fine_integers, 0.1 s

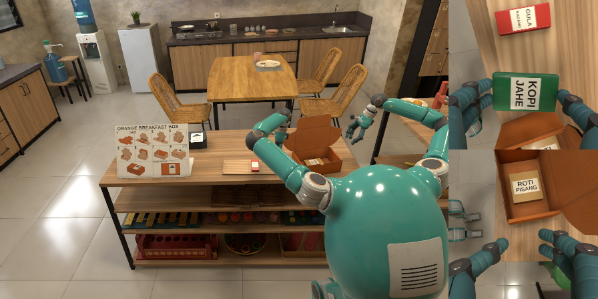R 540 -166 993, 10 36 -93, 99 -11 6, 40, tips 0 -29 146, 12 28 147, -12 28 147. L 602 213 916, 4 10 -99, 92 -39 0, 85, tips 0 54 146, 12 -48 147, -12 -48 147. Base. Camera -696 617 1813, 84 -7 -54, -12 -99 -6
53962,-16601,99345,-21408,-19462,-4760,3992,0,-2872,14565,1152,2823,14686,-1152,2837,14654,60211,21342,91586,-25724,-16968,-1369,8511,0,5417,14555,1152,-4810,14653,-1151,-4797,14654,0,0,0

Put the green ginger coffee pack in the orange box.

53968,-16590,99335,-21410,-19464,-4759,4006,0,-2896,14525,1152,2837,14702,-1151,2917,14657,56822,17880,91906,-27769,-13621,-1455,7011,0,4354,14591,1152,-3981,14650,-1152,-3959,14651,-8,-3,0
